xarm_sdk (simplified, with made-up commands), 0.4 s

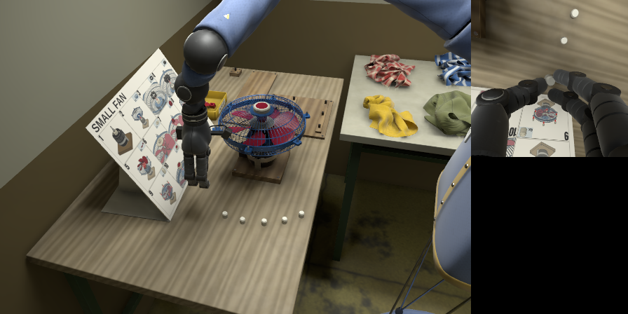R 742 123 103, 0 3 -100, -28 96 3, 3, tips 0 -14 176, 15 14 178, -15 8 176. Base. Camera 316 779 782, 34 -70 -62, -91 -41 -4
arm.set_servo_cartesian([741.7, 122.8, 102.8, 178.5, 0.7, -164.0])
arm.set_gripper_position(18)
arm.move_thumb(0.0, -14.3, 175.7)
arm.move_index(15.2, 14.4, 178.4)
arm.move_middle(-15.2, 8.3, 175.9)
base.move(0.0, 0.0, 0.0)

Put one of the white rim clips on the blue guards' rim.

arm.set_servo_cartesian([762.1, 58.5, 190.7, 177.3, 0.3, -164.0])
arm.set_gripper_position(0)
arm.move_thumb(0.0, -10.2, 174.5)
arm.move_index(15.2, 7.3, 175.4)
arm.move_middle(-15.2, 8.5, 176.0)
